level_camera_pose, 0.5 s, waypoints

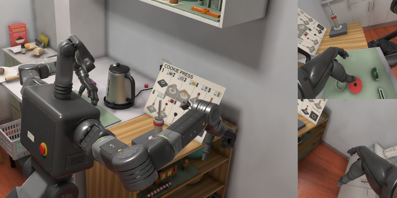R 266 783 1110, 0 100 0, 76 0 65, 96, tips 15 -12 123, 23 106 124, 6 106 125, -10 40 66, -21 39 60. L -290 1017 1830, -18 93 -32, -87 0 49, 74, tips 15 -2 125, 24 -91 126, 7 -91 126, -10 -40 66, -22 -39 60. Base. Camera 1114, 2 47 88, 100 -4 0
R566696528500600500576500565096t500500500i500500500m500500500r500500500l500500500 L428754707482593468413500549074t500500500i500500500m500500500r500500500l500500500 B500500500

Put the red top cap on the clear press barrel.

R567696528i499500500m499500500 L416761715477591466417500556074i500501500m500501500r500501499
